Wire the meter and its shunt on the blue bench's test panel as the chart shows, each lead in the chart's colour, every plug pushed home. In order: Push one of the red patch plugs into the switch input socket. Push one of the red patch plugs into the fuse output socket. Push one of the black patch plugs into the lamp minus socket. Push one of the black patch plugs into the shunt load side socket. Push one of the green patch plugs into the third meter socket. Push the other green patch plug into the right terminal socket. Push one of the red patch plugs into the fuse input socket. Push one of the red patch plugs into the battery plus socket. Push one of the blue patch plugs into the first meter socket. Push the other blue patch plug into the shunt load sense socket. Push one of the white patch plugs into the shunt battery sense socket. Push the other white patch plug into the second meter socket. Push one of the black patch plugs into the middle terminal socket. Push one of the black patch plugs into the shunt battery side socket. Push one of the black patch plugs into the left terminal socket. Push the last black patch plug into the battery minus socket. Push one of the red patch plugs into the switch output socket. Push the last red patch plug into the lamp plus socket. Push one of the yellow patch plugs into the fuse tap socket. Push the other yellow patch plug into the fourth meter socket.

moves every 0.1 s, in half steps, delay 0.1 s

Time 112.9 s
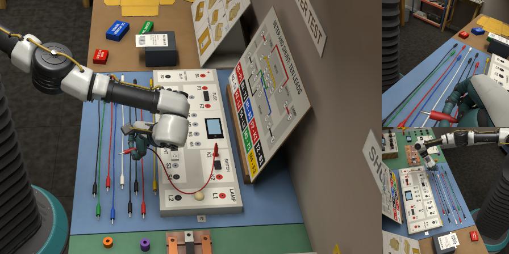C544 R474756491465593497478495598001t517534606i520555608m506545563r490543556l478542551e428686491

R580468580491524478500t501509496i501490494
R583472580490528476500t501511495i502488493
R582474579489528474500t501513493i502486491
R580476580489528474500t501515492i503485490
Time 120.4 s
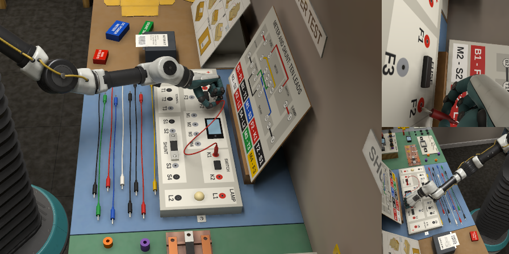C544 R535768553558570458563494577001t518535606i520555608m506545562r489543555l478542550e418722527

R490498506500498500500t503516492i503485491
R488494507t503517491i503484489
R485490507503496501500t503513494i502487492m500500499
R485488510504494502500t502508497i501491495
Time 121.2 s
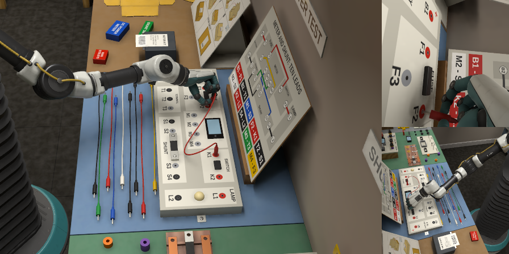C544 R531767556559572463560492580001t519535606i523556609m506545562r489543555l478542550e416724523

R486498508t503514493
R493498507501498502500t503516491i504485489
Rt501519489i503482487
Rt502519489i503481487
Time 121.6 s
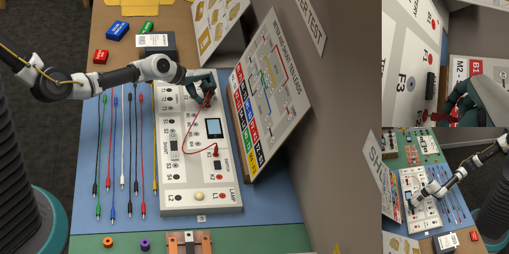C544 R528767557559572464558493581001t518534606i519555609m506545562r489543555l478542550e415724521

Rm500500501
hold
R496498500
R496500500500500496500t504527481i506475479r500500501
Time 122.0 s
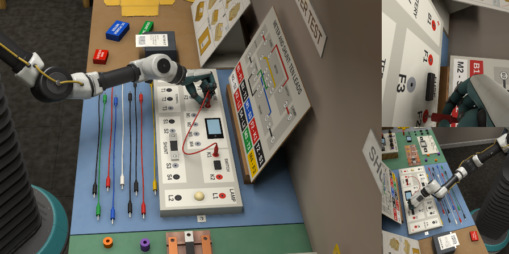C544 R528767558559573465558493581001t517535606i519555609m506545563r489543555l478542550e415724521

R494504499501502490500t505529479i507473476
R493508500503502489500t505529478
R493510500505500492500
R494512499507502493500t505529478i507472475
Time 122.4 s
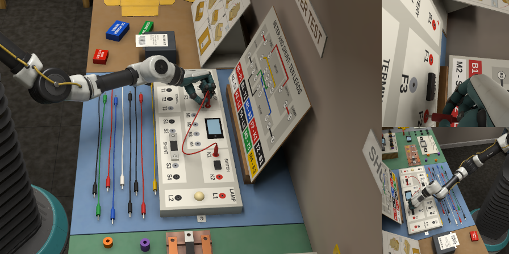C544 R528768558562570465558490581000t517535606i518556609m506545563r490543556l478542551e414725520

R497514499509506492500
R496516500508514495500
R497520502507524496500
R498522504503532498500
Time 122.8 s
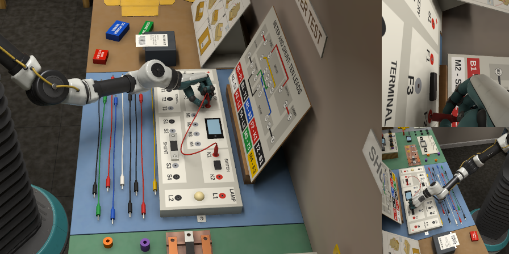C544 R528769557564569466560483578000t516536606i518556609m506545563r490543556l478542551e413726520

R498524504502536499500
R498524504500536500500
R497520502500536500500
R497520502498528501500
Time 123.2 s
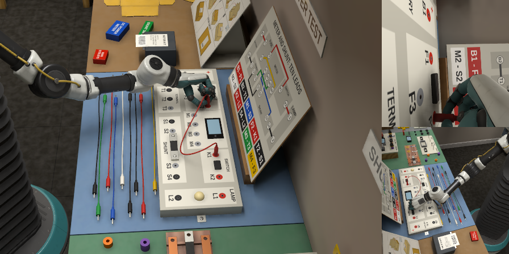C544 R528771557556569454575480563000t514537606i518557609m506545563r490543556l478542551e413727529

hold
hold
hold
R497508499t509525482i507473478l500499501
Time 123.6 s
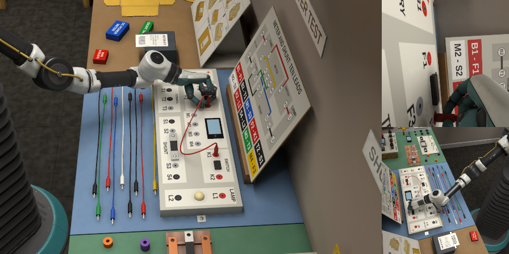C544 R527771557550568447582480553000t513537606i518557609m506545563r490543556l478542551e414726535

R497502499t507514492i504484488m500499505r500500502l500500503
R497498502t505500499i500500497m500500507r500499505l501498506
R493494507t505494502i499507499m500499509r500498505l501498505
R486482516500500500500t505493502i499508499m500499507r500498505
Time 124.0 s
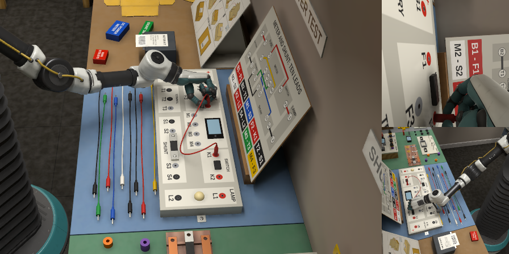C544 R528771557550569447583481553000t513536606i518557608m506544567r490543558l478541553e414726535

R482466523t503494501r500499504l500500502
R480444524t501498500i500502500l500500502
R479430523502502499500t499500499r500500502
R468422520513504502500i500499500r500500502
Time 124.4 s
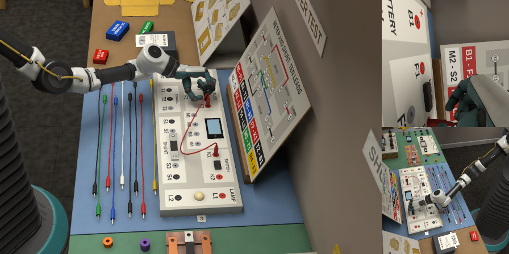C544 R525766561550569448583481553009t519530607i518565608m506543574r490541564l478540558e412728534

R451424519524508504500r500499501l501500501
R429434518530508507500r500499501
R416446520533510508500
R403466523535508507500l500499501
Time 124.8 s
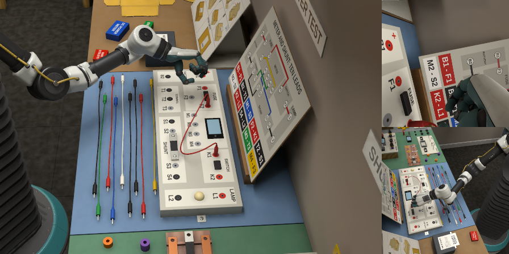C544 R516753565546576455585476547009t517530606i518564608m506543574r490540566l479540559e410729526

R399482523535508507500
R396492522536508508500
R396492522536508508500
R404494520531508509500
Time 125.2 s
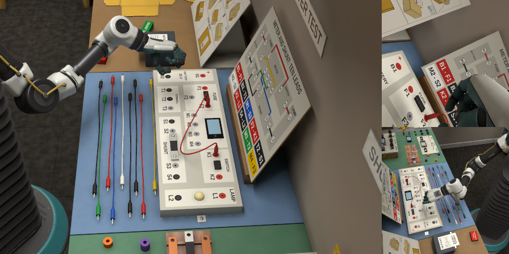C544 R497749570541587473588470536008t517530606i518564608m506543574r490540566l478539560e404732516

R416494517529506508500
R437496513520506506500
R458498508515504505500
R477498505
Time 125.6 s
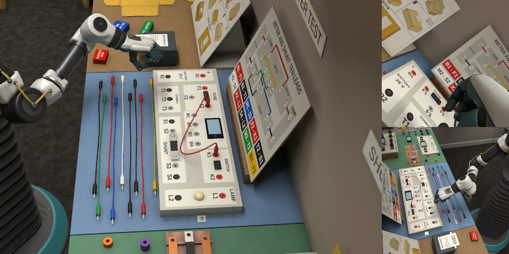C544 R480748574536593488591468527008t517530606i518564608m506543574r490540566l478539560e397735510

hold
hold
hold
hold
hold
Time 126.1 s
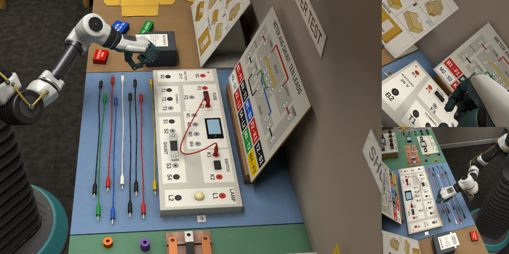C544 R478748574534594491592469525008t517530606i518564608m506543574r490540566l478539560e396735509

R499498503
hold
hold
hold
B503502500
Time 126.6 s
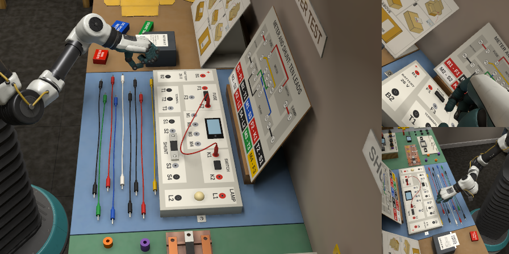C544 R478748574534594491592469525008t517530606i518564608m506543574r490540566l478539560e396735509

B510507499
B518511499
R498498513 B519512499
hold
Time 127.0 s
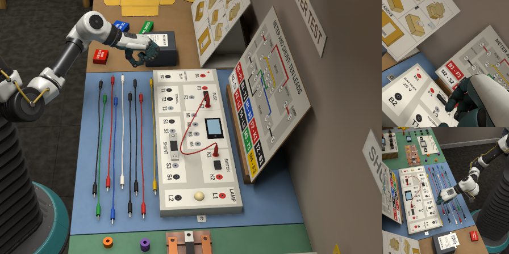C544 R478748579534593491592469525008t517530606i518564608m506543574r490540566l478539560e395736514

hold
hold
hold
hold
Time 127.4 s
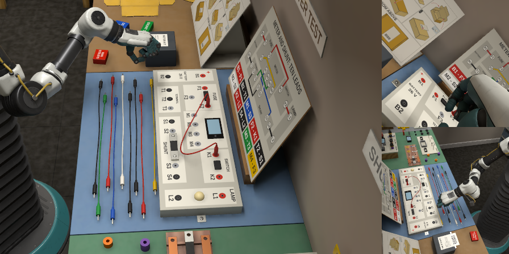C544 R478748581534594491592469525008t517530606i518564608m506543574r490540566l478539560e396735516

hold
hold
hold
hold
